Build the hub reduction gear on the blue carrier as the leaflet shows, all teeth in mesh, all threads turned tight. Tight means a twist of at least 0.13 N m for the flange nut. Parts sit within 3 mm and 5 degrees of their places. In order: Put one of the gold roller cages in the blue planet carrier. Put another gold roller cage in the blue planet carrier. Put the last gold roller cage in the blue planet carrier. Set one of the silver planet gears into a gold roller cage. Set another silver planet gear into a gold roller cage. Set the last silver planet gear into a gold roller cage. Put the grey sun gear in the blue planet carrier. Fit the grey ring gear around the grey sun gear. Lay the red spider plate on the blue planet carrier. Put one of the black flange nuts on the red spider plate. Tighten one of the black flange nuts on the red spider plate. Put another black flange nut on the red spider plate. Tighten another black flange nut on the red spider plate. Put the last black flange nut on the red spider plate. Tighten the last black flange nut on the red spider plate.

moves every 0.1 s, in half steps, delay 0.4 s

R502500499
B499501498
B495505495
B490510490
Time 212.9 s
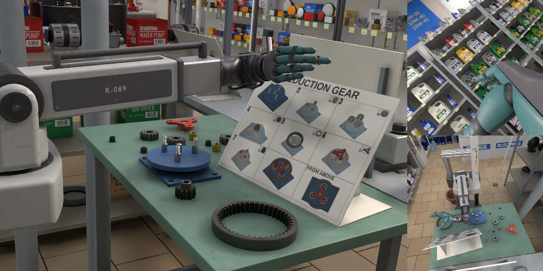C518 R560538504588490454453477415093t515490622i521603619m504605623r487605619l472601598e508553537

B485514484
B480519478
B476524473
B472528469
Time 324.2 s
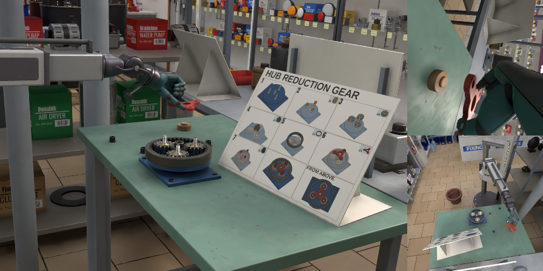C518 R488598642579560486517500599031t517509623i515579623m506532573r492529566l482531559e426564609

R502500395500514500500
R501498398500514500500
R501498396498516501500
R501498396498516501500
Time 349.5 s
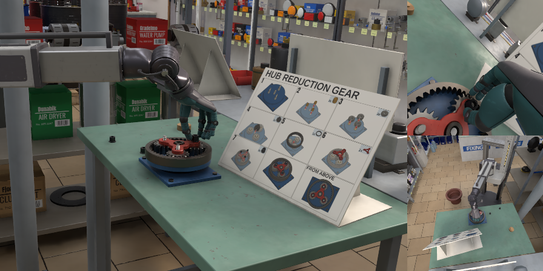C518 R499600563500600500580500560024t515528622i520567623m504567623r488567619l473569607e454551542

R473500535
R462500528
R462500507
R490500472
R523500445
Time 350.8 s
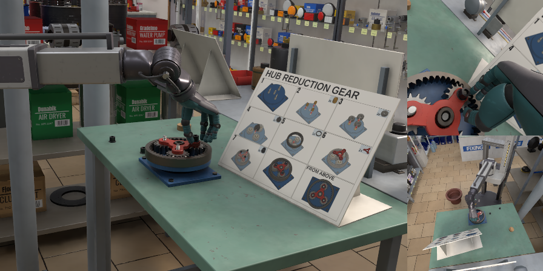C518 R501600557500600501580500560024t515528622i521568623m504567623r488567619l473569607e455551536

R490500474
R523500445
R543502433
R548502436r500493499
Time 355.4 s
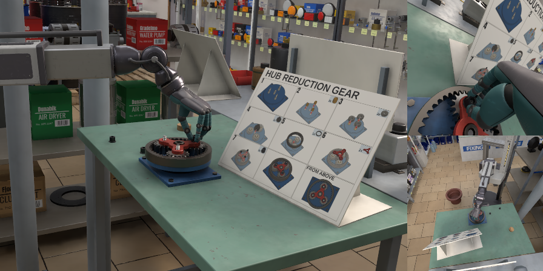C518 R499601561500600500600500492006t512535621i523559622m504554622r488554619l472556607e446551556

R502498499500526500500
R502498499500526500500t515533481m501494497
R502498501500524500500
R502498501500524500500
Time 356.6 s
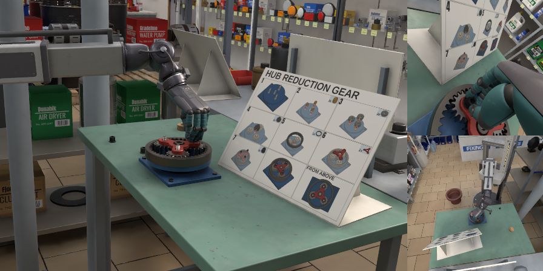C518 R498601561500600500578500437002t509538620i526557622m504553621r488554619l472556607e450552569

R501500498
hold
hold
Rt521531481m500499500
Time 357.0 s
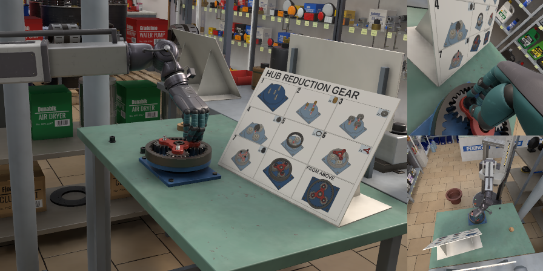C518 R498601561501600500570499428002t508538620i523558622m504553621r488554619l472556607e452552572

R501500498500500500500
hold
hold
hold
R501500498500500500500
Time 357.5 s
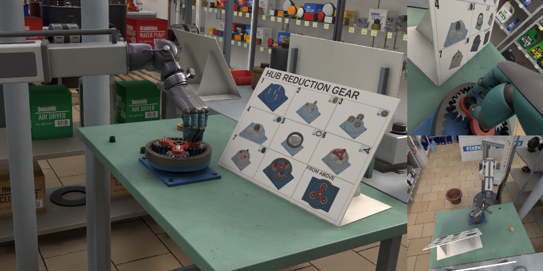C518 R498601561501600500570499429002t508538620i523559622m504553622r488554619l472556607e451552572

hold
hold
hold
hold
Rt512518493i497487496m500499500
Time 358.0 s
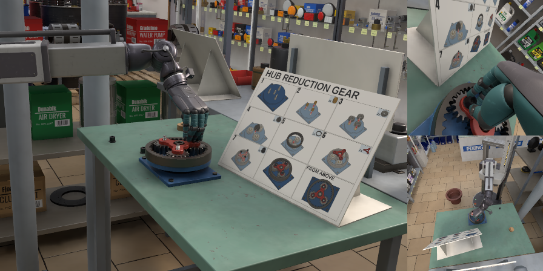C518 R498601561502600500571498429002t509538620i523559622m504553622r488554619l472556607e451552572

Rt501502500i500499500m500499500
Rt500499500i500501500m500501500r500501500l500501500
hold
Rt502500499i500501500m500502500r500502500l500502500
Rt502499499i500501500m500502500r500502500l500502500
Rt502496500i500504501m500506500r500505500l500505500
Rt505492501i499507501m500509500r500507500l500508500
Rt507490502i498507500m500512500r500507499l499510500
Rt505495502i498503500m501508501r500508500l500508500
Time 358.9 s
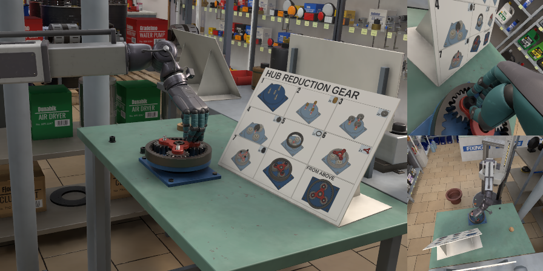C518 R498601561501600499570499429006t507536620i524561623m503554622r488555619l472557607e451552572

Rt503499501
hold
Ri499499500
hold
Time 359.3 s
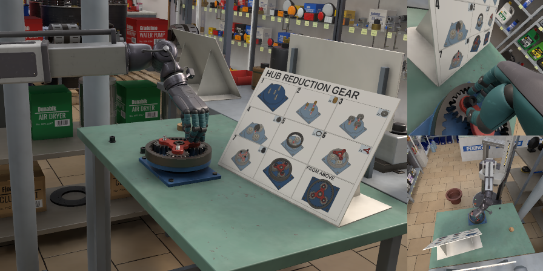C518 R498601561501600500570499429022t512529621i523567623m503563622r488562619l472565608e451552572

hold
R504496499501500502500t500497500i500503500m500503500r500504500l500503500
R504488499501502502500i500504500l500504500
R503478497501502502500t500497500l500504500
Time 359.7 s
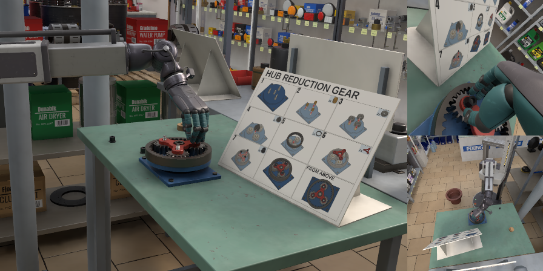C518 R498601561501600500570499429025t515528622i521567623m504568623r488567619l472569608e451552572

R498472501m500501500
R481470514r500501500
R458472529
R438480543500502500500
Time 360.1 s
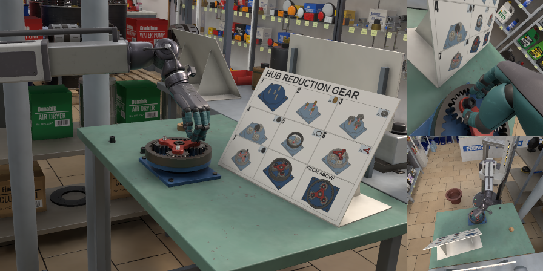C518 R499600561501600500570499429029t515526622i521569623m504570623r488570619l472571608e452551572

R428490554500504500500
R423496558501504502500
R420498561
R420498561502502501500
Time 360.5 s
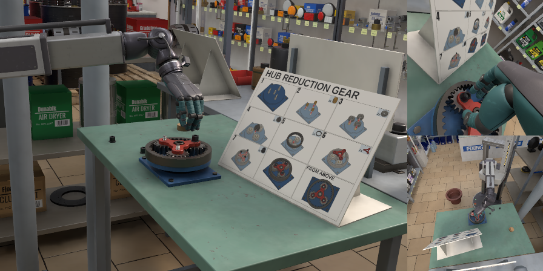C518 R492593566500600500570500428031t515524622i521571623m504571623r488572619l472574608e448545575

R420498561502504501500
R421498559
R422500561501504504500
R422502561
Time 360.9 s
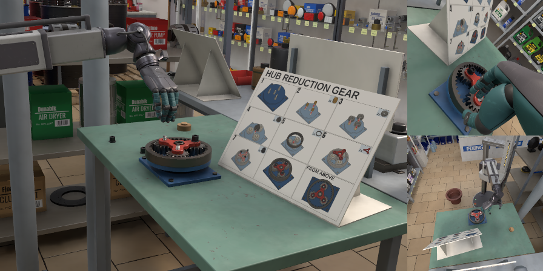C518 R475592579500600500568499427031t515524622i521571623m504571623r488572619l472574608e432544586

R422506561501502502500
R423518558501504502500
R428532554
R442548544501502504500
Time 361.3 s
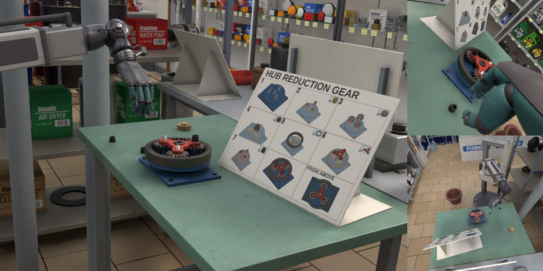C518 R459592591500600500566500425031t515524622i521571623m504571623r488572619l472574608e417544597

R459560531
R476562518502502501500
R490556507
R497544503501502502500
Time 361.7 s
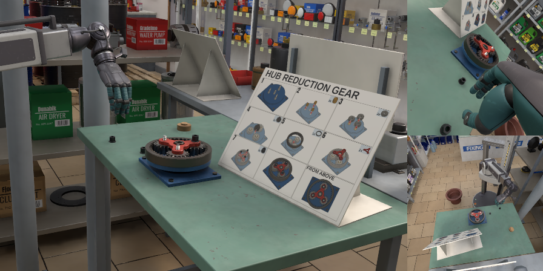C518 R441597605500600500564500423031t515524622i521571623m504571623r488572619l472574608e402547607

R500532500
R502518499
R501504498
hold
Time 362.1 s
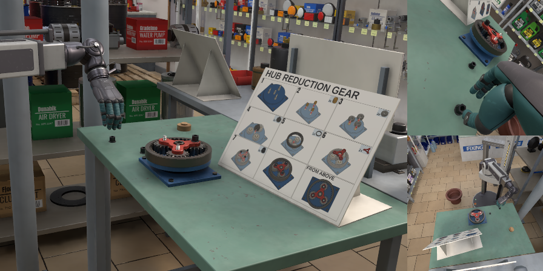C518 R436610609499600500563501422031t515524622i521571623m504571623r488572619l472574608e397558611

hold
R499514496499498498500t500501500i500495500m500498500r500498500l500497500
R496526495t500505500i500492499m500495500r500495500l500493500
R496526495499498498500i500491499r500495500
R499520496t500504500i500493499m500495500r500495500l500494500
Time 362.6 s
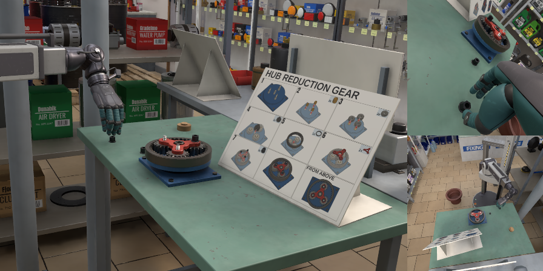C518 R435613609499600500563501422031t515524622i521571623m504571623r488572619l472574608e397561611

R501514498t500504500m500495500r500495500l500494500
Rm500495500r500495500
R501502498t500504500i500497499m500495500r500495500l501496500
Rt500499500i500501500m500495500r500495500l501496500
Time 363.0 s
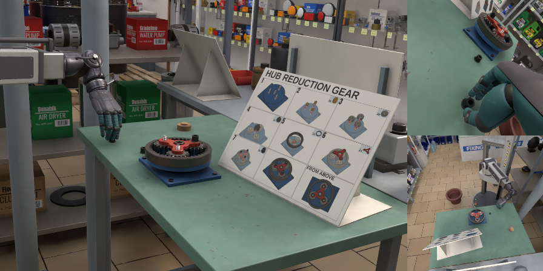C518 R435618609500600500564500423021t515528622i521563623m504566623r488567619l472567608e396565611

Ri500503501m500495500r500495500l500496500
Ri500504501m500495500r500495500l500495500
Rm500495500r500495500l500494499
Rt500502500i500499500m500499500r500497500l500498500
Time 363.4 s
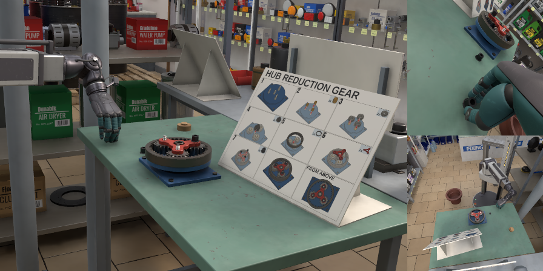C518 R435619609500600500564500423014t515531622i521560622m504560623r488561619l472561608e396567610

Rt501509498i500495499m500499499
Rt502514496i500492498m500498498r500499500l500501500
Rt501508498i500495499m500498499l500499500
Ri500495499
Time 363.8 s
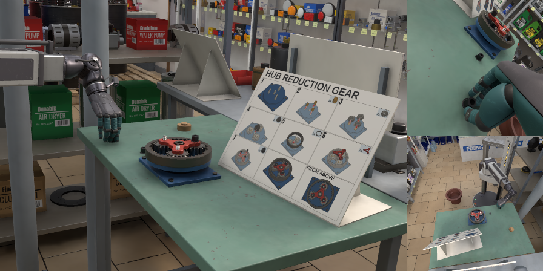C518 R435619609500600500564500423014t515529622i521564623m504554623r488555620l472555607e396567610

Rt500507498i499493499m500498500
Rt501509497i499492498m500497499
Rt501510497
Rt501512497i500492498m500496499r500498500l500499500
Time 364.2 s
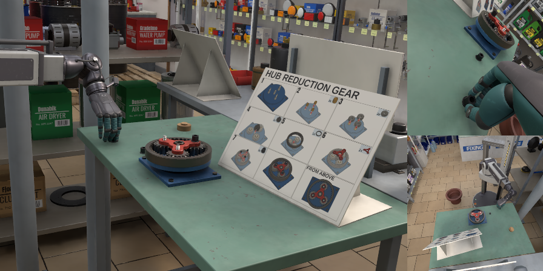C518 R435619609500600500564500423008t515534621i521562623m504554622r488553620l472555607e396567610

R501496498t501512496i500491498
R501492498
R501482498
R501470498t502512495
